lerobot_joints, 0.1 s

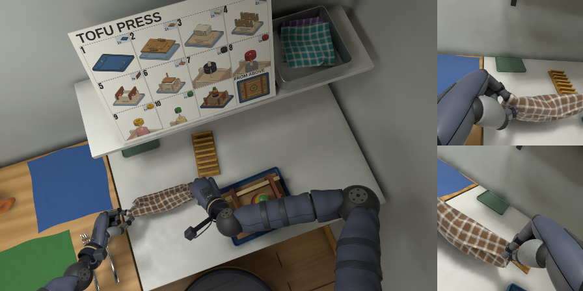R joints 67 40 -99 113 16 -60 96, 525 -77 134, 14 20 -97, 99 6 16, 0, tips 5 46 124, 18 42 122, 6 47 62, -10 43 56, -22 42 51. L joints 87 48 -133 103 140 20 9, 537 130 133, 5 -73 -68, -100 -7 0, 0, tips 16 -42 122, 17 -54 123, 7 -45 63, -10 -43 56, -22 -42 51. Torso joints 795. Base. Camera 350 -78 1180, 27 -12 -96, -38 -92 1
{"right_j1.pos": 67.3, "right_j2.pos": 40.3, "right_j3.pos": -99.3, "right_j4.pos": 112.7, "right_j5.pos": 15.5, "right_j6.pos": -59.5, "right_j7.pos": 96.2, "right_grip.pos": 0, "right_thumb_x.pos": 5.5, "right_thumb_y.pos": 46.1, "right_thumb_z.pos": 123.7, "right_index_x.pos": 18.4, "right_index_y.pos": 42.0, "right_index_z.pos": 122.4, "right_middle_x.pos": 6.0, "right_middle_y.pos": 46.6, "right_middle_z.pos": 62.4, "right_ring_x.pos": -10.1, "right_ring_y.pos": 43.1, "right_ring_z.pos": 55.9, "right_little_x.pos": -22.0, "right_little_y.pos": 42.0, "right_little_z.pos": 51.0, "left_j1.pos": 87.2, "left_j2.pos": 48.4, "left_j3.pos": -133.1, "left_j4.pos": 103.1, "left_j5.pos": 140.0, "left_j6.pos": 19.5, "left_j7.pos": 8.8, "left_grip.pos": 0, "left_thumb_x.pos": 15.6, "left_thumb_y.pos": -41.7, "left_thumb_z.pos": 122.4, "left_index_x.pos": 16.8, "left_index_y.pos": -54.4, "left_index_z.pos": 123.4, "left_middle_x.pos": 6.7, "left_middle_y.pos": -44.9, "left_middle_z.pos": 63.0, "left_ring_x.pos": -10.4, "left_ring_y.pos": -43.1, "left_ring_z.pos": 56.1, "left_little_x.pos": -22.0, "left_little_y.pos": -41.8, "left_little_z.pos": 51.1, "t1.pos": 794.8, "forward.pos": 0.0, "left.pos": 0.0, "turn_left.pos": 0.0}

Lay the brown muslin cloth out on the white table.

{"right_j1.pos": 65.4, "right_j2.pos": 39.9, "right_j3.pos": -100.5, "right_j4.pos": 113.9, "right_j5.pos": 13.6, "right_j6.pos": -61.5, "right_j7.pos": 98.1, "right_grip.pos": 0, "right_thumb_x.pos": 16.7, "right_thumb_y.pos": 61.0, "right_thumb_z.pos": 119.7, "right_index_x.pos": 19.9, "right_index_y.pos": 33.8, "right_index_z.pos": 118.8, "right_middle_x.pos": 6.3, "right_middle_y.pos": 44.4, "right_middle_z.pos": 62.7, "right_ring_x.pos": -10.2, "right_ring_y.pos": 43.4, "right_ring_z.pos": 55.7, "right_little_x.pos": -21.4, "right_little_y.pos": 41.3, "right_little_z.pos": 50.7, "left_j1.pos": 84.8, "left_j2.pos": 49.1, "left_j3.pos": -133.7, "left_j4.pos": 104.5, "left_j5.pos": 138.4, "left_j6.pos": 22.0, "left_j7.pos": 8.0, "left_grip.pos": 0, "left_thumb_x.pos": 16.3, "left_thumb_y.pos": -47.6, "left_thumb_z.pos": 120.3, "left_index_x.pos": 17.6, "left_index_y.pos": -48.7, "left_index_z.pos": 121.0, "left_middle_x.pos": 6.7, "left_middle_y.pos": -45.0, "left_middle_z.pos": 63.0, "left_ring_x.pos": -10.5, "left_ring_y.pos": -43.3, "left_ring_z.pos": 55.9, "left_little_x.pos": -21.6, "left_little_y.pos": -41.8, "left_little_z.pos": 51.0, "t1.pos": 794.1, "forward.pos": 0.0, "left.pos": 0.0, "turn_left.pos": 0.0}
